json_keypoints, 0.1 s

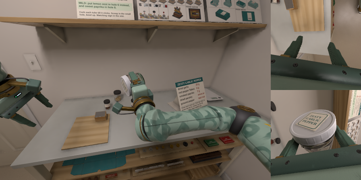R 549 -44 332, 98 15 15, -17 13 98, 84. L 473 299 268, 31 -8 -95, -91 27 -32, 66. Base. Camera 166 -8 509, 87 -10 -47, -12 -99 0
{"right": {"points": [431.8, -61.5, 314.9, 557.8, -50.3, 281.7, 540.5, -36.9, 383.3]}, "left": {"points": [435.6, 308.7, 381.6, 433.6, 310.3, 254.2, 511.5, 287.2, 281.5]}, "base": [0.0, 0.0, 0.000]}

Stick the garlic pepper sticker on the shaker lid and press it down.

{"right": {"points": [435.7, -63.6, 337.3, 562.2, -63.9, 312.6, 543.8, -27.5, 397.5]}, "left": {"points": [438.6, 306.4, 381.1, 436.4, 308.2, 253.7, 514.3, 285.0, 280.8]}, "base": [0.1, -0.1, 0.000]}
